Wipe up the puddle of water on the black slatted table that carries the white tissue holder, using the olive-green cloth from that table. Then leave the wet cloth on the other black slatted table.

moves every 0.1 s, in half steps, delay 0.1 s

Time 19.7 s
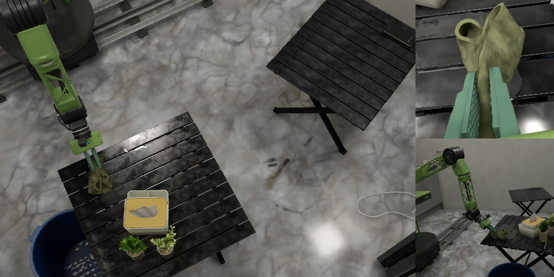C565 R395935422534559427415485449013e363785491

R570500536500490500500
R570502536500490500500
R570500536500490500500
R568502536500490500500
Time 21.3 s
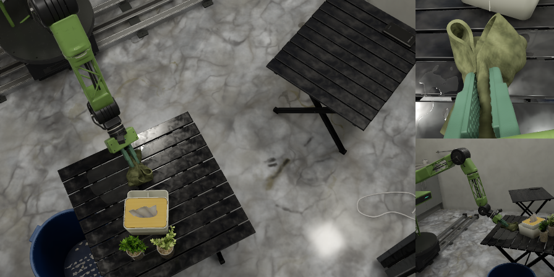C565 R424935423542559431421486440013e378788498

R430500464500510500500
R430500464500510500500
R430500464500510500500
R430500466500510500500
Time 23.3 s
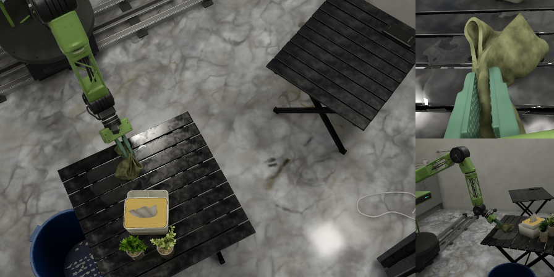C565 R425935436544558431423485438013e383786502

R559500531502490500500
R550500525500492500500
R528502512
R509500505
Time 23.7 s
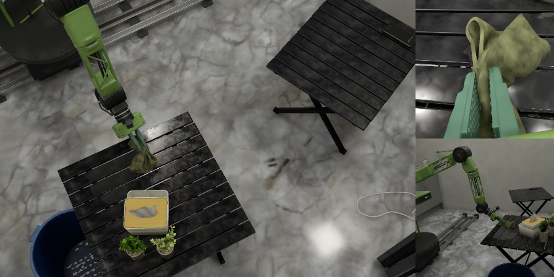C565 R435935441547558434426486435013e389786506

hold
hold
hold
R503484495
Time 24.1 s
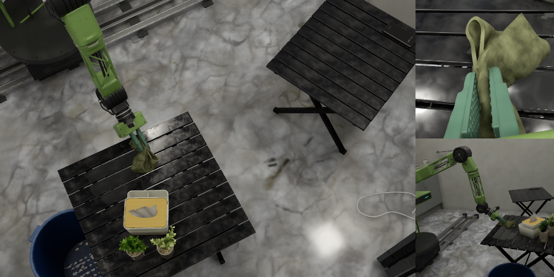C565 R435935441547558434426486435013e389786506

R509464493502498502500
R512440488
R514428486
R514430486502500500500
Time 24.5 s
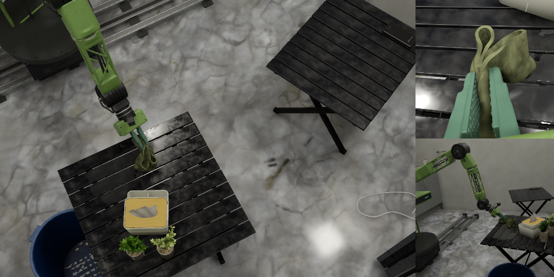C565 R438923439547559435426486434013e387776509

R512442488499496504500
R507466493485478522500
R502490498470460543500
R500502500463454550500
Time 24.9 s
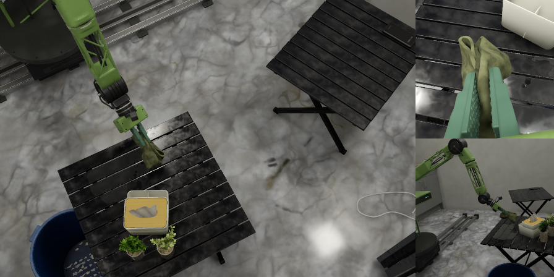C565 R439916437547560435442466426013e385770512

R500500500461452552500
R500500500461452552500
R500500500463452552500
R500500500463452552500
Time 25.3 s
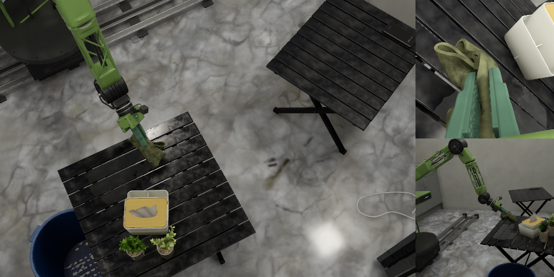C565 R440916437547560435491430429012e385770512

R500498500461450552500
R500500500461450552500
R500500500463452552500
R500500500463452552500
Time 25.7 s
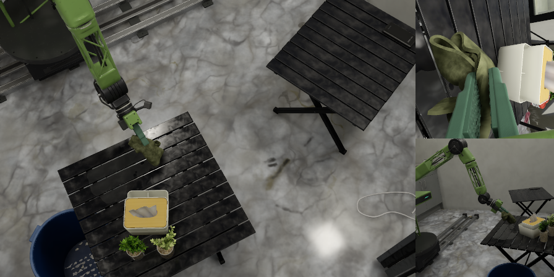C565 R440916437547560436544421458011e385770512

R500498500461452552500
R500500500461452552500
R500500502461452552500
R500500500461452552500
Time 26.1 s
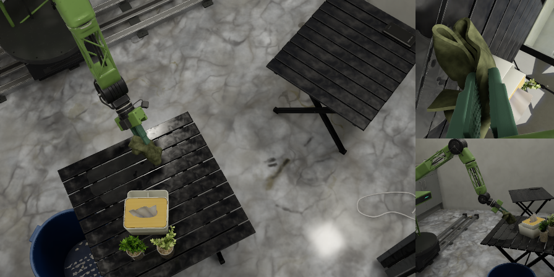C565 R440915437547560435580440503011e385770512

R500500500463452552490
R498500500463452552500
R498500500463454552500
R497516507473466536500
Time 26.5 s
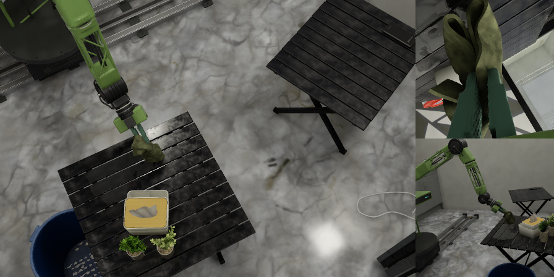C565 R439916437547560435587482546009e385770512

R494536513487482518500
R489550520493492509500
R486554526495492509500
R482552531495492509500
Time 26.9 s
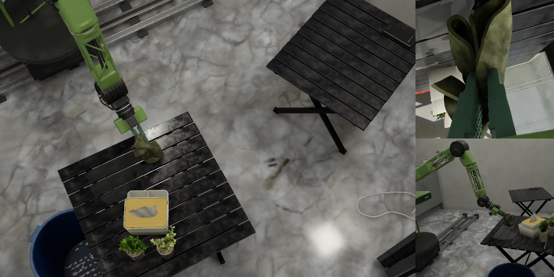C565 R437925441547561436583495556009e387776510

R479548534497494507500
R474538526497496507500
R464530514
R449520496499502504500
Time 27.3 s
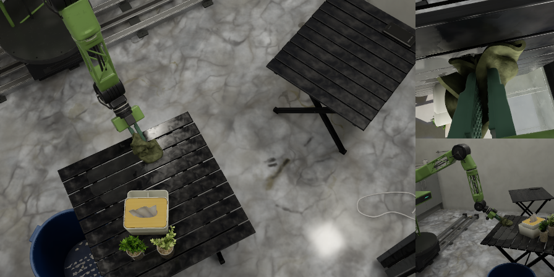C565 R431934447546561436581500558009e388782507

R438506475498506502500
R434500466500510500500
R432500464500510500500
R432500466500510500500
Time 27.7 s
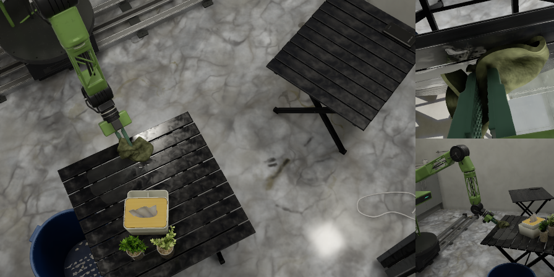C565 R417935440542561433585500553009e379783501

R430500464500510500500
R432500464500510502500
R432498464500510502500
R432498464498510500500
